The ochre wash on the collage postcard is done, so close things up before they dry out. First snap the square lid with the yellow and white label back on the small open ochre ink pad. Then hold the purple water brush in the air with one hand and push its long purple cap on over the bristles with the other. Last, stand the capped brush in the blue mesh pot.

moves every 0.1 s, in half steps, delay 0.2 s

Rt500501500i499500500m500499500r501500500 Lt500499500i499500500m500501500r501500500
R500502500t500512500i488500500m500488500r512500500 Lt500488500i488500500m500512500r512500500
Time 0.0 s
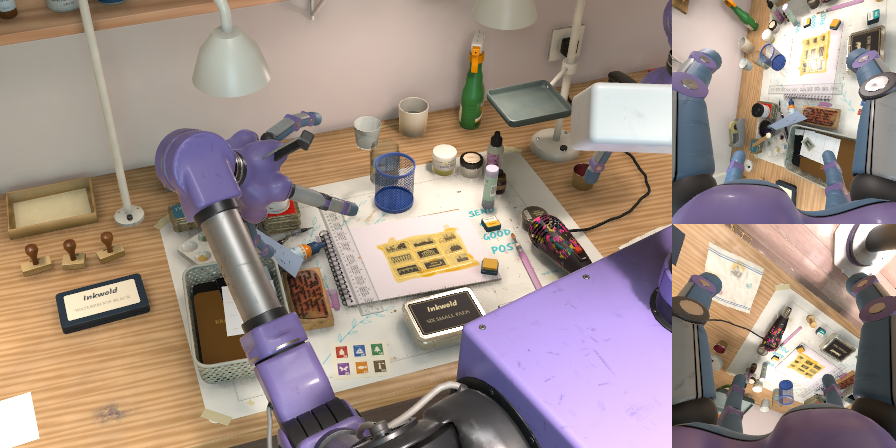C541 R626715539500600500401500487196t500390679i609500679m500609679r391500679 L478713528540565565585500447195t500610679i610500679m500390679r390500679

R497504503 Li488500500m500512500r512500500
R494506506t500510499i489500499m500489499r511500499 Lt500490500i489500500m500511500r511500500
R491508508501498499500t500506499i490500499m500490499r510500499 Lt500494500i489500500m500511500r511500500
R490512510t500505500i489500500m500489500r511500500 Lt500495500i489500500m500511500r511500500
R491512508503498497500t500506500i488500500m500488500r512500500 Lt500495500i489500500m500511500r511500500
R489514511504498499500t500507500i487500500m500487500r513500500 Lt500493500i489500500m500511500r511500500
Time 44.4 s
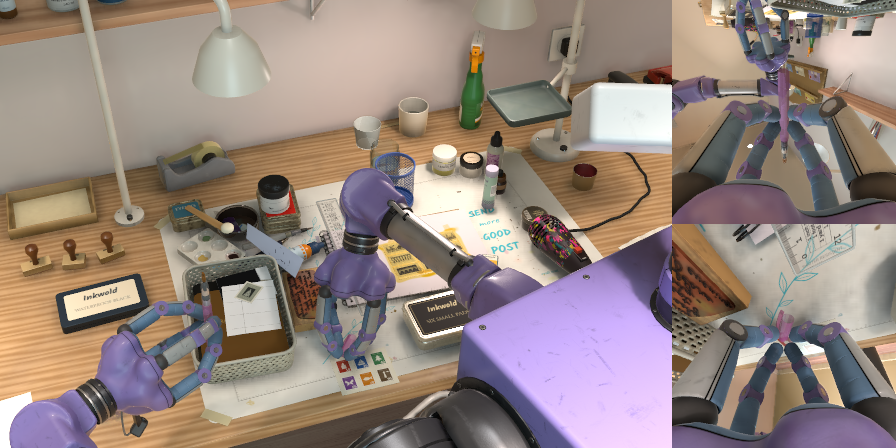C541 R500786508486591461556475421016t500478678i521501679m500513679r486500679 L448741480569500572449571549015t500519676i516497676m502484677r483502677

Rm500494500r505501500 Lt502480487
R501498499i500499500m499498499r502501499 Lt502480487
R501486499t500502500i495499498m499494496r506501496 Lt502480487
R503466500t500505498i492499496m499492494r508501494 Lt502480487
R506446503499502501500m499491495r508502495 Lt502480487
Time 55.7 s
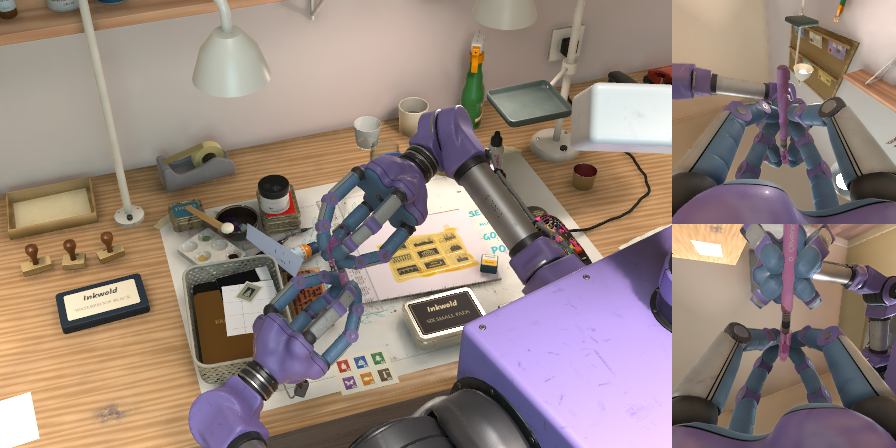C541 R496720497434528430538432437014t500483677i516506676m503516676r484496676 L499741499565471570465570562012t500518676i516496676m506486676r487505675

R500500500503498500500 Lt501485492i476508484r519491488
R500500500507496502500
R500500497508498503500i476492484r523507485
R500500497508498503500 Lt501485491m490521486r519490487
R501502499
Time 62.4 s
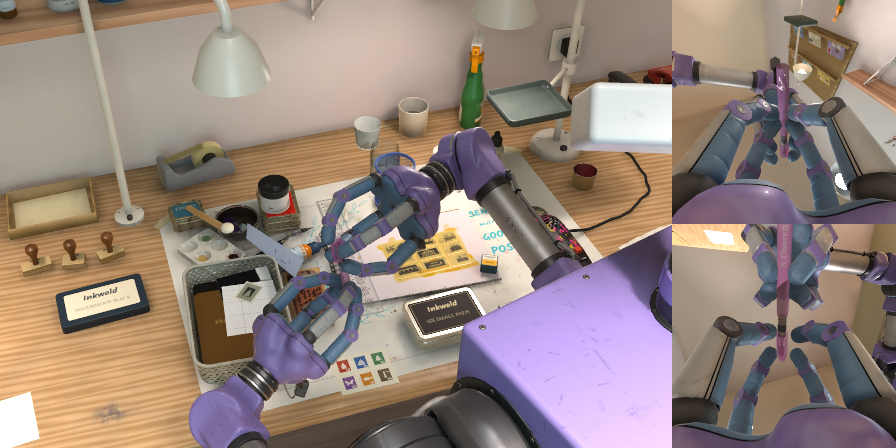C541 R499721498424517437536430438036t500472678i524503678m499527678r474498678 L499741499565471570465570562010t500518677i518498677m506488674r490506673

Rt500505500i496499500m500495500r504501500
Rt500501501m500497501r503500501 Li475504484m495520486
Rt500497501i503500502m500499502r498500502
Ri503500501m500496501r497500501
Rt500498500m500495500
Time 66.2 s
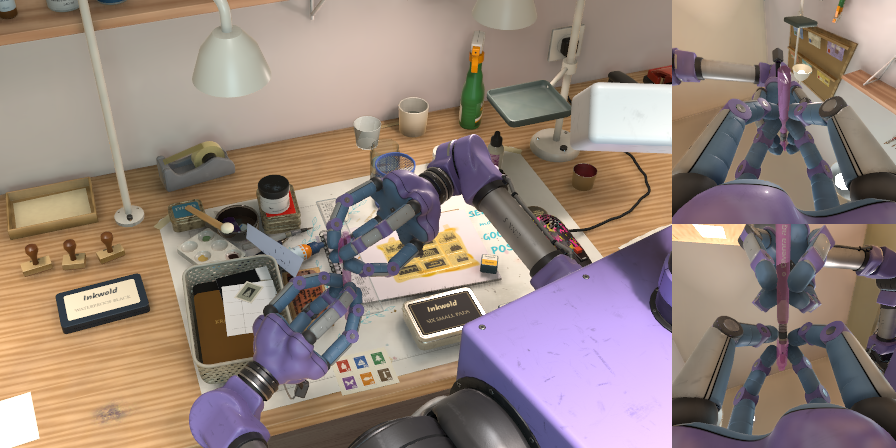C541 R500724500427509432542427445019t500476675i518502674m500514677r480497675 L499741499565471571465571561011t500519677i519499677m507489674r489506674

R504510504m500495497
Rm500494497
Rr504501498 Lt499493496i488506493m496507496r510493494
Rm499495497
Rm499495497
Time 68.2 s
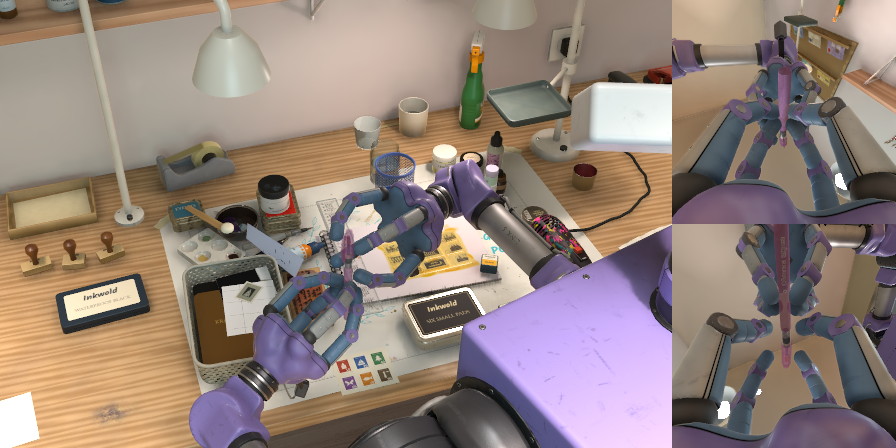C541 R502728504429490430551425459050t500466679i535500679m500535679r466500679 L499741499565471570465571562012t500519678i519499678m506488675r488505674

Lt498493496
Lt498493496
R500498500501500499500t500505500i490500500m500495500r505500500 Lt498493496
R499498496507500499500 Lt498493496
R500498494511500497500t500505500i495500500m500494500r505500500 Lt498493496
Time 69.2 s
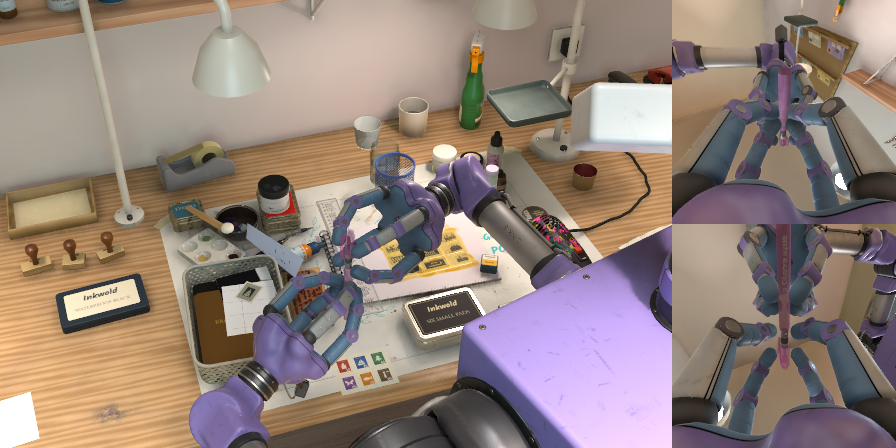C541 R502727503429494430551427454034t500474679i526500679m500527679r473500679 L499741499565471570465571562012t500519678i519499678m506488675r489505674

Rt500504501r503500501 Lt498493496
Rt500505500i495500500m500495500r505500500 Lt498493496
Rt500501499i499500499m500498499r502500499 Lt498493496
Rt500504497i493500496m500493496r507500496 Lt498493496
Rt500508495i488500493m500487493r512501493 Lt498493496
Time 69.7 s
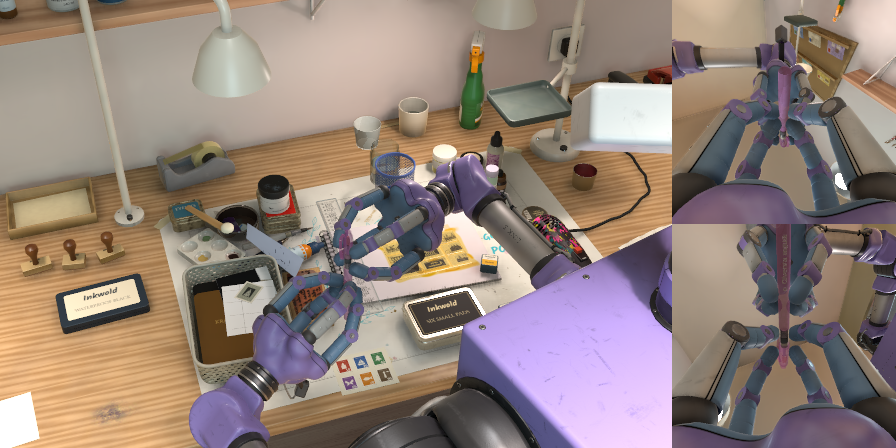C541 R502727503429494430551427454025t500478679i522500679m500523680r476500680 L499741499565470570465571562012t500519678i519499678m506488674r489505674

Rt500510495i484500492m499484492r515501492 Lt498493496
Ri486499493m498486493 Lt498493496
Lt498493496
Rt500505497i492497496m498492496r508502496 Lt498493496
Rm497492496 Lt498493496
Lt499495497i491504495m497506496r508496495
Ri492497496 Lt500498499i497501499m499502499r503499499
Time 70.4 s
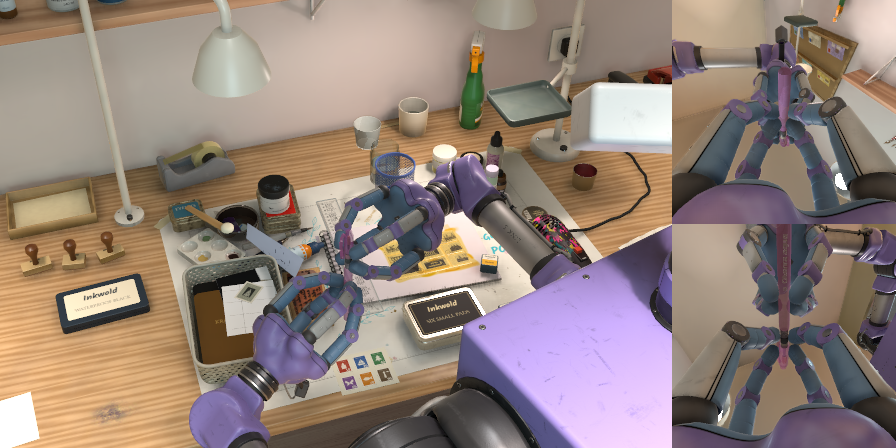C541 R502727503429494430551427454020t500480678i519501678m501520678r479499678 L499741499565471570465571562012t500519677i519499678m506488674r489506674

Lt500501500i501500500m500499500r499500500
Lt500503500i503500500m500496500r496500500
Lt500505499i505500499m500494500r494500500
Lt500511500i512501500m497486503r485497503
Ri492496496m497492496r509504496 Lm496486504r485496504
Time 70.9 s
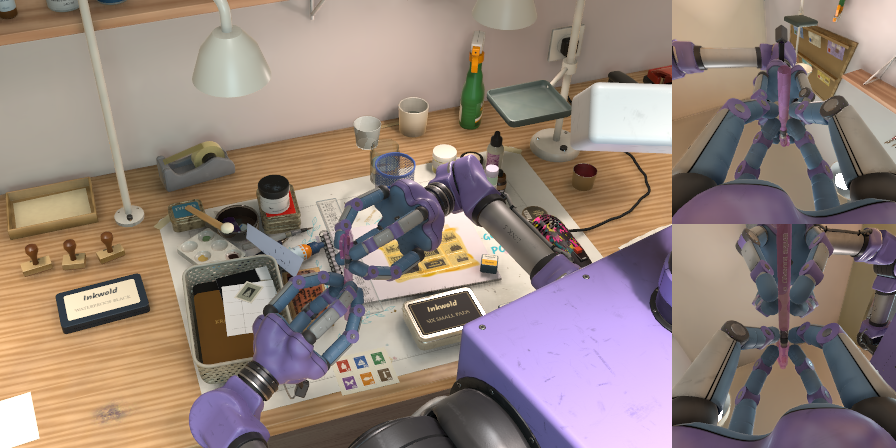C541 R502727503429494430551427454020t500480678i519501678m501520678r479498678 L499741499565471570465571562016t500522678i521499679m506486674r487506673

Lt500505501i507501501m495488503r488496504
Lt500501501m497493502r493497503
Lm498496501
Lr498499501
L500500500497500503500
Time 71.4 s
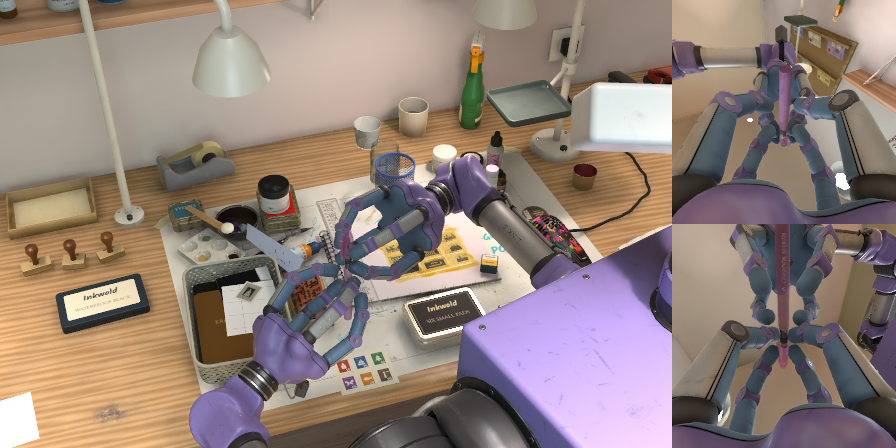C541 R502727503429494430551427454020t500480678i519501678m501520678r479499678 L499741499565471570465571562042t500532678i532500679m501470678r470501678

Ri492495496m496492496 L500500500493502507500r499500500
L500500500487502513500
L500500500484502518500
L500498500481504521500
L501498501480504522500
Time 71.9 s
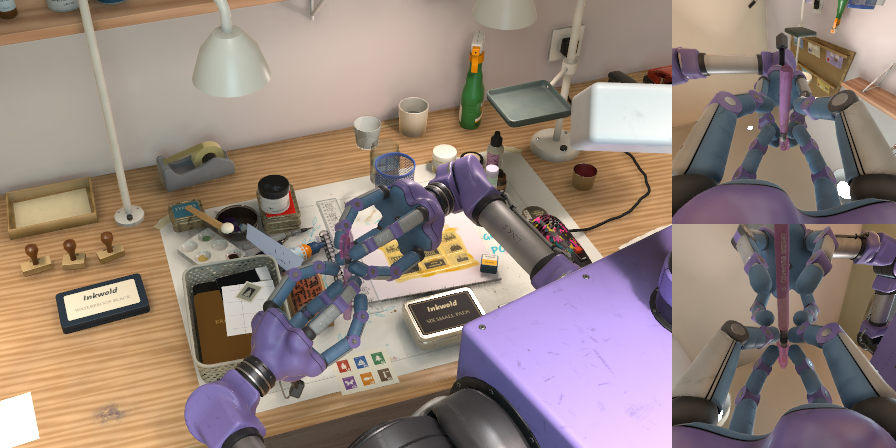C541 R502727503429494430551427454020t500480678i519500678m501520678r479499678 L499741499567480572461572557043t500532679i532500679m500469678r469500679

L501498501481502521500
L500498500484502518500t500495500i495500500m500504500r505500500
L499498501489502511500
Rt500507497i492494496m495492496 L499500501493502507500t500495500i495500500m500504500r505500500
Lt500495500i495500500m500504500r505500500
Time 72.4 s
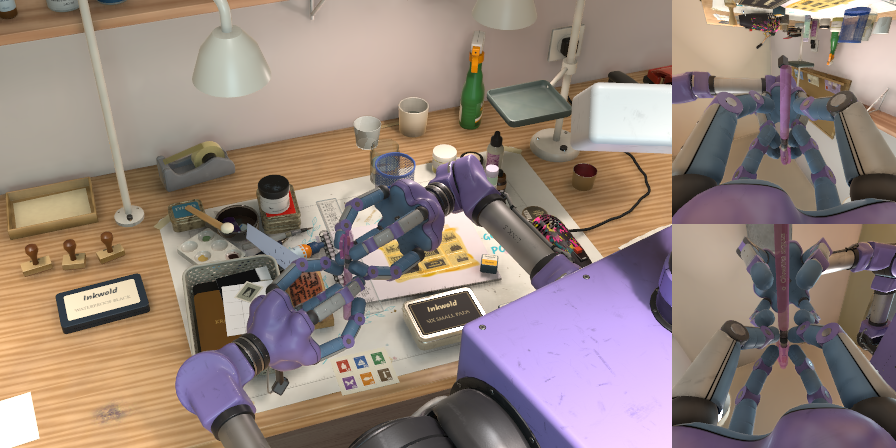C541 R502727503429494430551427454020t500480678i519500678m501520678r479499678 L500742499570504571449573546039t500529679i530500679m500470679r471500679

L500500500499500501500t500495500i495500500m500504500r505500500
Lt500495500i495500500m500504500r505500500
Lt500495500i494500500m500505500r505500500
Lt500497500i494500500m500505500r505500500
Lt500501499i499500499m500505500r506500499
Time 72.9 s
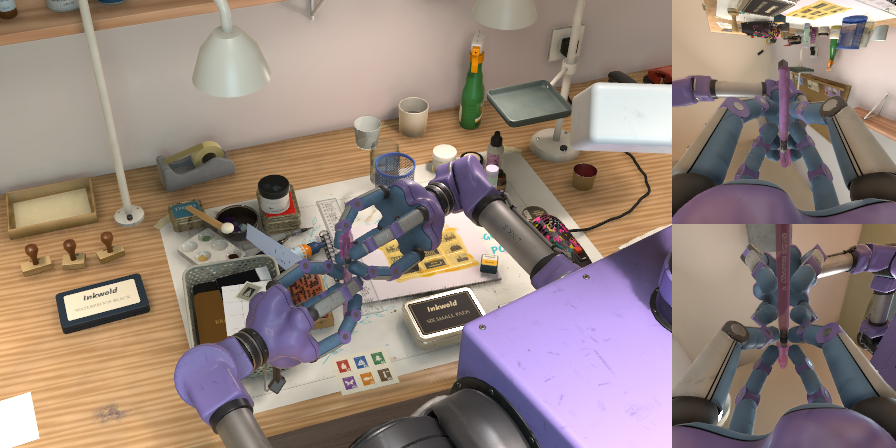C541 R502727503429494430551427454020t500480678i519500678m501520678r479499678 L500742499570507571448573544026t500522679i523500679m500476679r478500679

Rt500508496i489494494m495490495r511505494 Lt500498499i497500499m500501500r502500499
Rt500512494i483495490m494484491r517504491 Lt500490495i487500493m499510494r512499493
R500500500t500510495i486496493m496487493r514503493 Lt500482491i476501486m499520487r522499486
Rt500503499i496498498m499496498r504501498 Lt500479488i470501481m499527482r529499481
Rt500498500i502499500m500501500r498500500 Lt500481489i472503482r526498484
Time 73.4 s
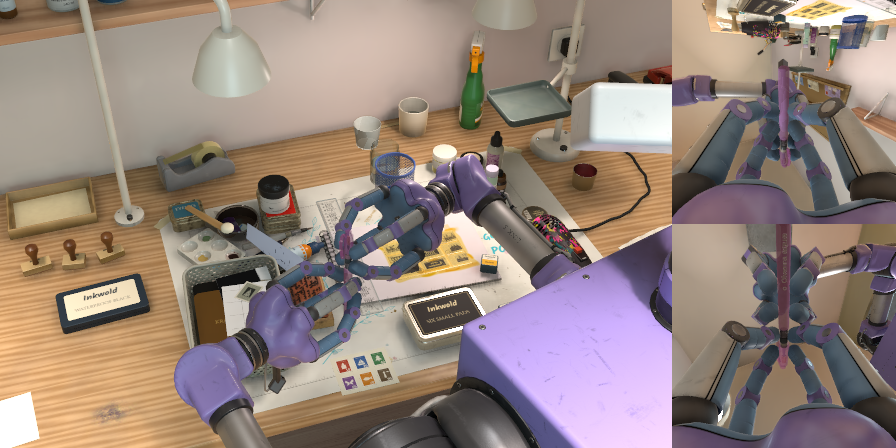C541 R502727503429494430551427454019t500480678i519500678m501519678r480499678 L500742499570507571448573545019t500519678i519499679m501480678r482501678

Rt500496500i504499500m500504500r496501500 L500498500i472505482m497524485r522496486
Rt500495500i506499500m499506500r495501500 Lm496524485r521495487
Rt500492500i510499500m499509500r492501500 Li472506482
Ri508500501r494501501
Ri505500501 Li472507482r521493487
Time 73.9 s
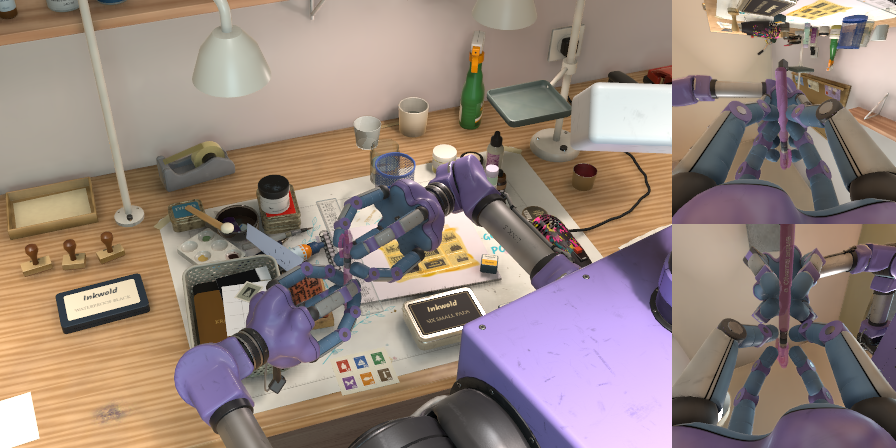C541 R502727503429494430551427454029t500475678i523500678m501524678r475499678 L500742499570507571448573545014t500516677i518497678m503483676r486503676

Rm500502501r499501501
Li472508482m495523486
hold
R500494500500504500500 Lt501483490i472509482r521492487
R501486499500508500500
R503482500499512501500 Lt501483489i472510481r521491486
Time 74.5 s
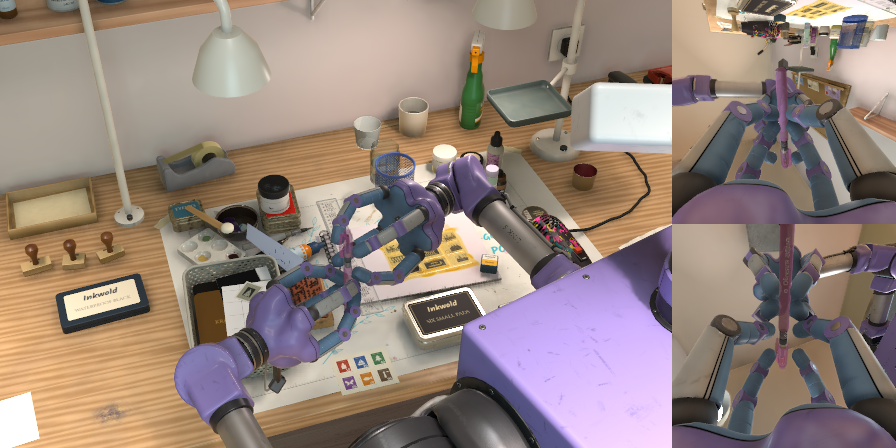C541 R502727503429494430551427454041t500470678i530500679m500530679r470500679 L500742499570507571448573545013t500516677i518497678m503483676r486503677

R503478500497514503500t500504501i495500500m500495500r506500500
R503482500497512503500
R503486500499508501500t500505500i495500500m500494500r506500500 Lt501483489i472512481m494523485r521490486
Rt500506500i495500500m500494500r506500500 Lt501483490
Rt500506500i495500500m500494500r506500500
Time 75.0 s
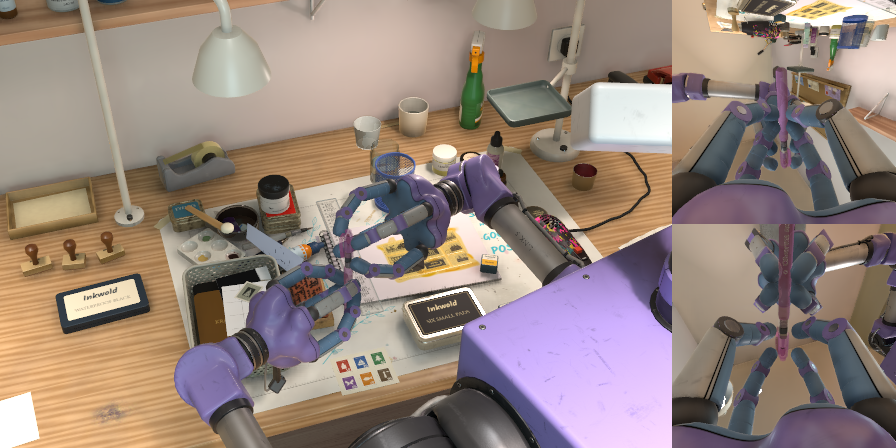C541 R503722503422493437547427450035t500473679i527500679m500527679r474500679 L500742499570507571448573545014t500516677i518497678m503483677r486502676

Rt500505500i495500500m500494500r507500500 Lt501483490i472513481r521490487
Rt500504497i494500497m499493496r507500496 Lt501483490r521489487
Rt500511493i484499490m499483489r517500489 Lt501483489m493523485
Rt500518489i474499483m499473483r526500482 Lt501483489i472513481
Rt500519489i474498483m498473482r528502482 Lt502483489r520488487
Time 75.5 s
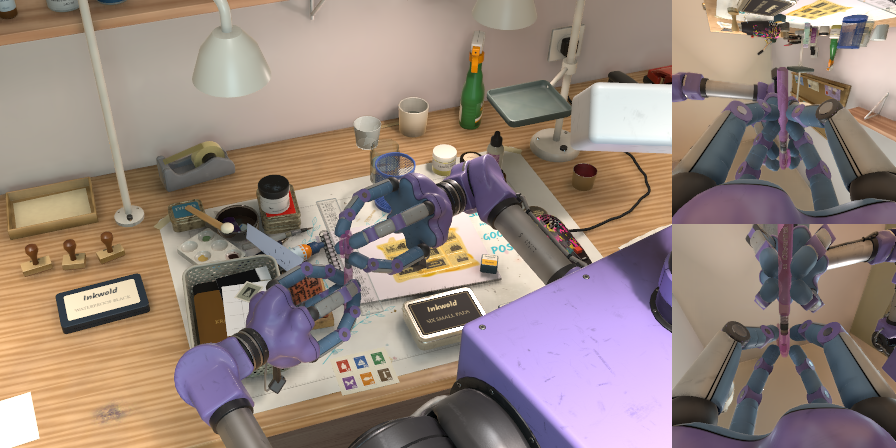C541 R503722503422493438546427450025t500478680i522501680m501522680r479500680 L500742499570507571448573545014t500517678i518497678m503483676r485502677

Ri475497485m498475484r526504484 Lt502483490i472514481
Rt500517490i476495485 Lt502483489m492523485
Rm497475485 Lt502483489
Ri476494485r525505484 Lt502483489i472515480r520488486
R500500500503502503500 Lt502483489
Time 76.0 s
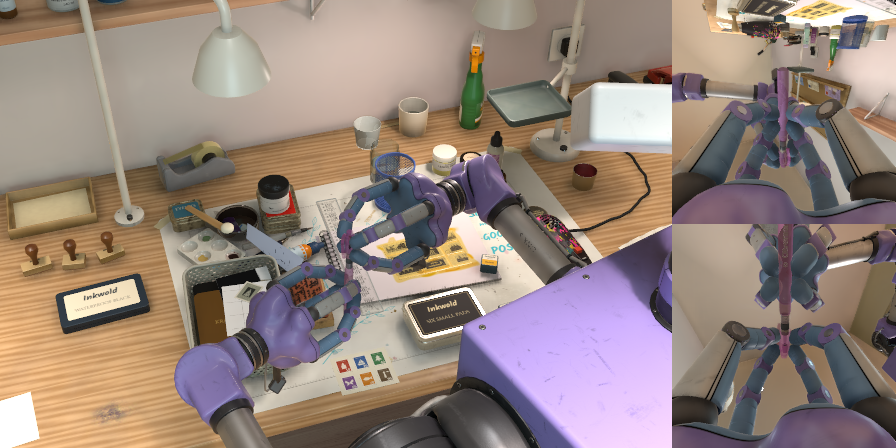C541 R503722503422492438547427450018t500481677i519503677m502518677r483498677 L500742499570507571448573545014t500516677i518498678m503483676r486502677

R500498500508502506500 Lt502483489m491523485r520487486
Ri476493485m495476484r525506484 Lt502483489i471516480r520487487
R500504500 Lt502483489r520486487
R499522499 Lt502483490
R500540497i476492485r525507484 Lt502483490
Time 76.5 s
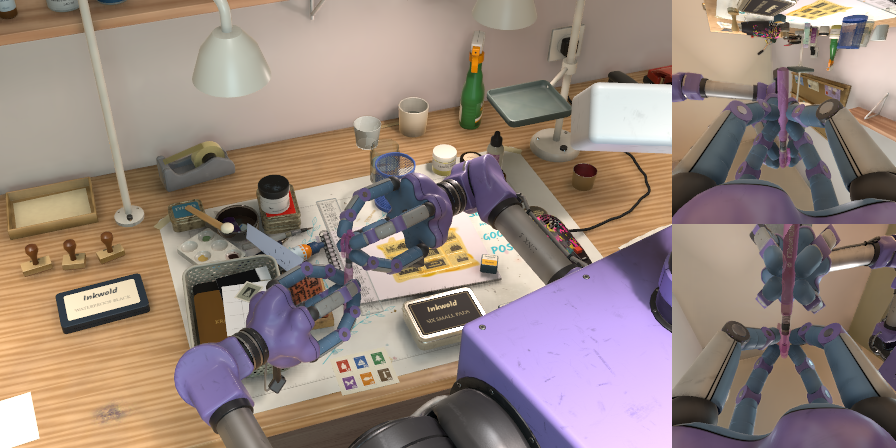C541 R503721503421493439548430447017t500481677i519503677m502518677r483498677 L500742499570507571448573545014t500517677i518498678m503483676r486502677

R500546497 Lt502482489m490522486
R501544496t500515491i477488485m496474483 Lt502481489m490520487r519484488
R501536496i477494485m499473483r527500482 Li472500482m496521486r523496485
hold
R504518499
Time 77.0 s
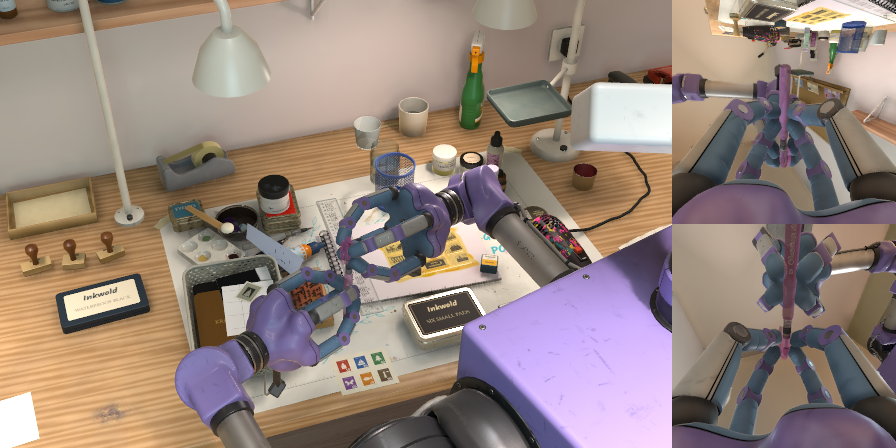C541 R502726503421491439549431447017t500484676i517506676m501520678r481501678 L500744499570509571447573543013t500519679i519501679m504486675r486504676

R504504501
R503496500
R503494500
Rt500514491i478493486m497475485r524503485
R503504500
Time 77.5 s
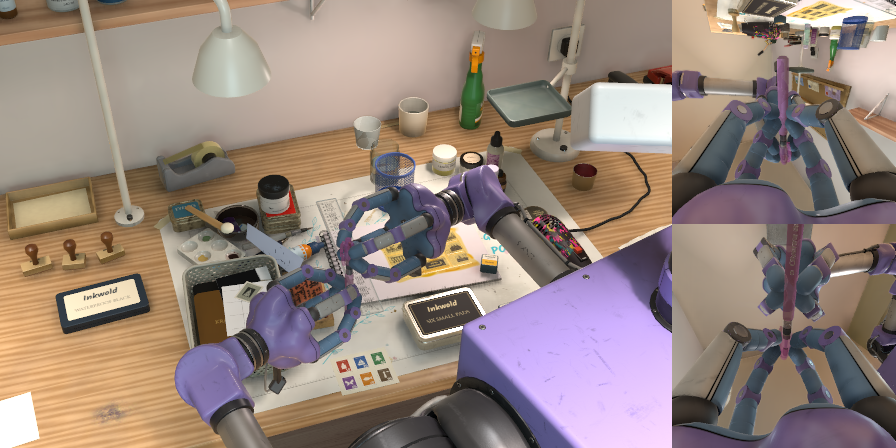C541 R502726503421492439549431447015t500484676i516507676m503518677r483497677 L500742499570507571448573545008t500517678i519498679m507489673r491506674

hold
hold
R501502499
R501498499
R501496499
R503496500
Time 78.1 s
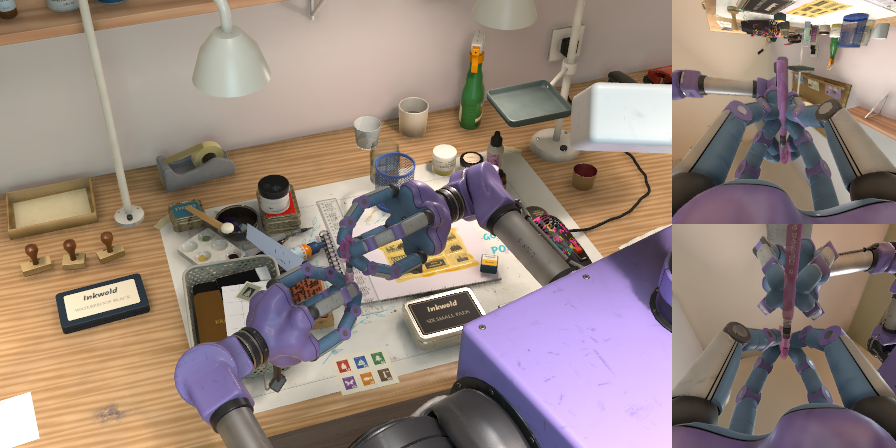C541 R503725503421492439549431447015t500483676i516506676m503518677r484496677 L500741500570507571448573545008t500516678i519497679m507489673r491505674

Rm496478486r523505485 Lt500484490m493518488r518495487
R500498500
hold
hold
R501500499 Lt500488492i478503487m496514491r514497490
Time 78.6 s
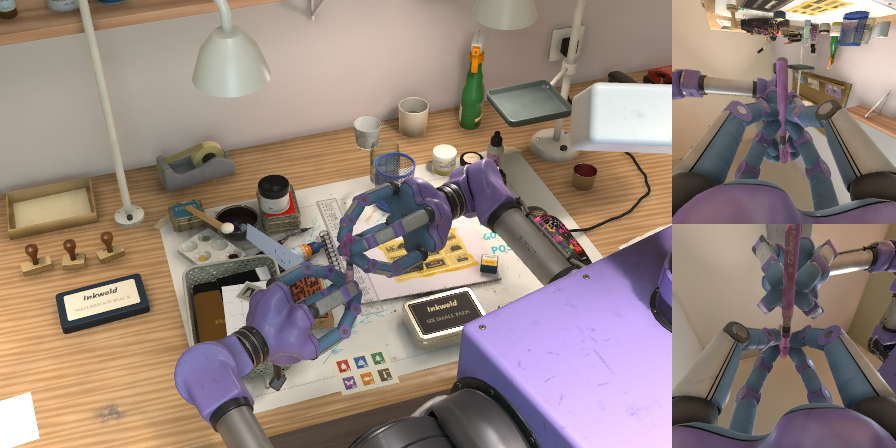C541 R503724503421493439548431446015t500483677i516506676m503517677r484496676 L500740500570506571448572545008t500516678i518497679m507488674r491505674

Rt500516490r522506486 Lt500496498i492501496m498505497r505499497
Lt500501500i501500500m500499500r499500500
Lt500503500i503500500m500497500r497500500
Lt500505500i505501500m500496500r495500500
Lt500513500i515503499m496482502r483498502
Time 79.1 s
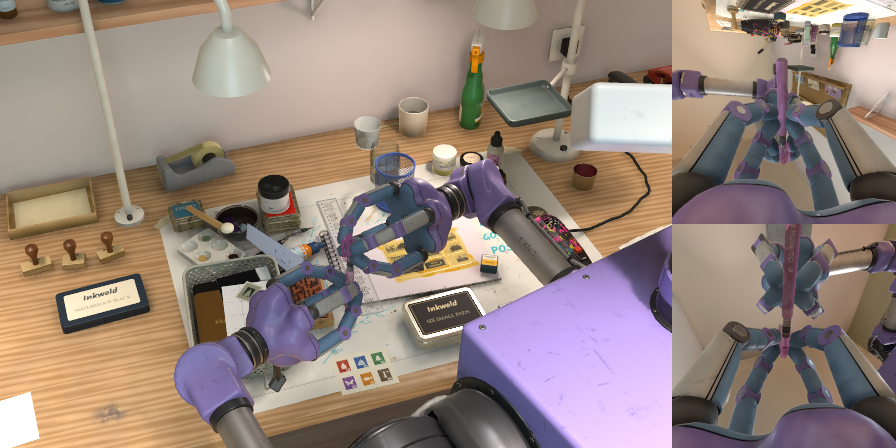C541 R503724503421493439548431446015t500483677i516506676m503517676r485496676 L500741499570507571448573545011t500517678i520496679m507486674r489505675

Lt500514501i516504499m495477504r482497504
Li515504499m493481504r484496504
Rm496479487r522508486 Li505502500m496494502
Li499501501m498501501
Lt500501500i496500501r498499501
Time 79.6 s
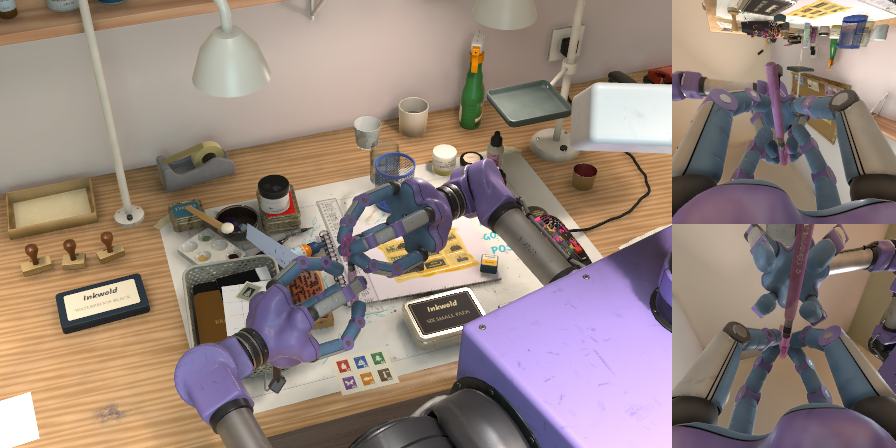C541 R503724503421493439548430447014t500483676i516507675m503517676r484495676 L500742499570507571448573545049t500533679i537500678m501464678r470501678

hold
Rt501516490i478492486r522509486 Lr499500500
Lr499500500
Li498500500
hold
L499500499
L490498490
R500500503 L479498478
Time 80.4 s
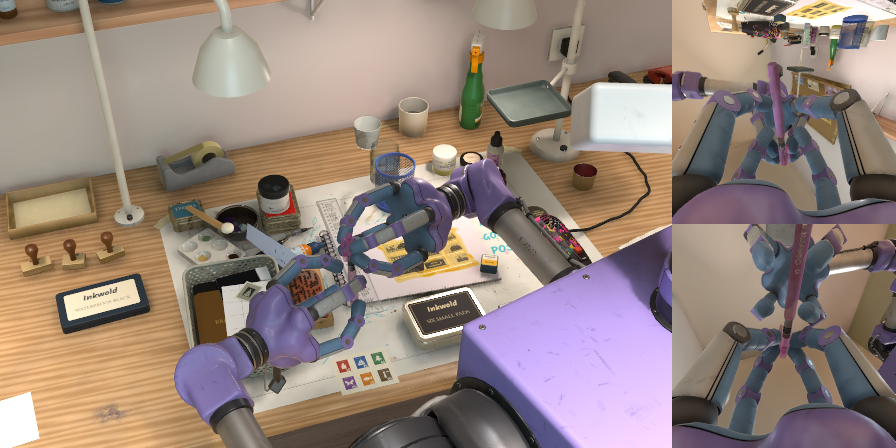C541 R503724503421493439548430447014t500483676i516506675m503517677r484495677 L500742499570507571448573545048t500534679i534500679m500466679r466500679

R501500513500504500500t501516490r522510486 L464494463499500504500
R504500527500510497500 L451490450496500510500
R508500545500516494500 L446484438490500518500i501500500
R510502562502522493500t501516490r522511486 L447480434484502527500
R513502579502528493500t501516490i477491485m497479488 L449476436481502529500
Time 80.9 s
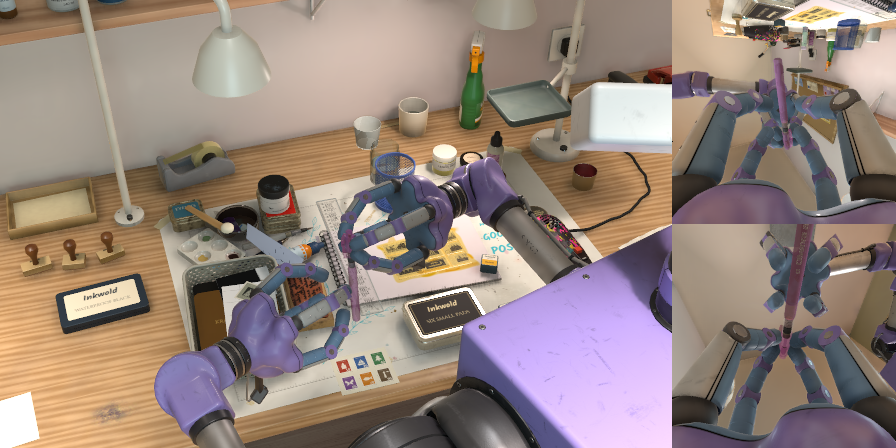C541 R503724506419493441546430445014t500483676i516506675m503517677r484495677 L492740492570511571445571543048t500534679i533500679m500466679r466500679

R514502589500532492500 L451478438481500529500
R514500595502534490500 L458482446484500527500
R514500598502536490500 L465484456488502522500
R516502599500536489500 L475488469491502517500
R514502598500536489500 L483492480493500510500
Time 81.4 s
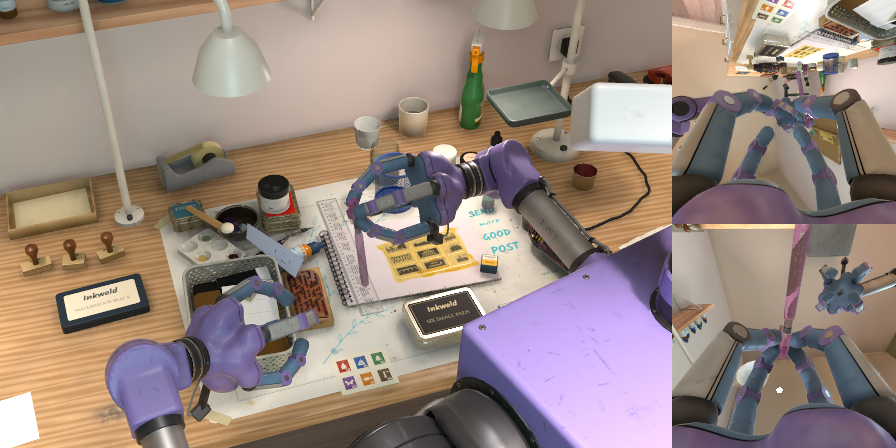C541 R506724528407500463526428436014t500483676i516506676m503517677r484496677 L479736475563539567428562532048t500534679i534500679m500466679r466500679

R514502598502538490500
R513502599502538490500
R514502598502536490500 L500500500
R514502598502536490500t501516490i477490485r522512486
R511500598500536489500
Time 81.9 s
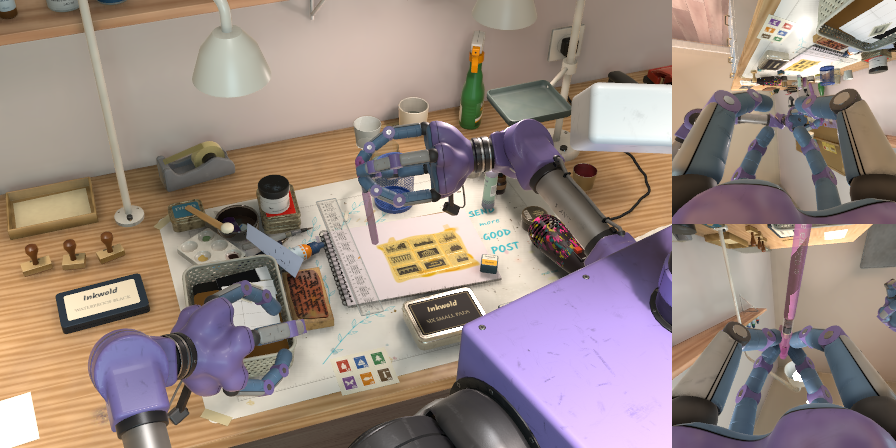C541 R509725555401510494497428431014t500483676i516506676m503517677r484496677 L475734470560548564423557529048t500534679i534500679m500466679r466500679

R513502599500538489500t501516490m496479487
R513502599502538490500t501516490
R513502596503536489500t501516490
R511500598502536487500t501516490
R511502598500538489500t501516490r522512486
